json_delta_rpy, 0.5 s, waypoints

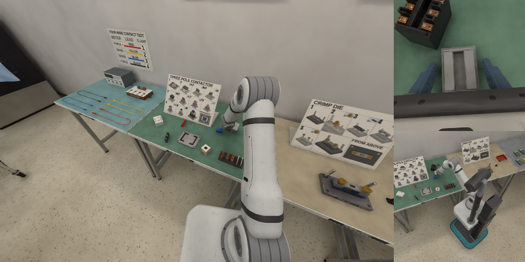R 714 11 20, 59 -28 -75, -42 -91 1, 74. Base. Head 9 46. Camera 4 162 687, 69 10 -72, 15 -99 0

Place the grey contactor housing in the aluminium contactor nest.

{"arm": {"position": {"x": -0.5, "y": 0.0, "z": -0.2}, "rotation": {"roll": 0.1, "pitch": -0.5, "yaw": 0.1}, "grip": 0.45}}
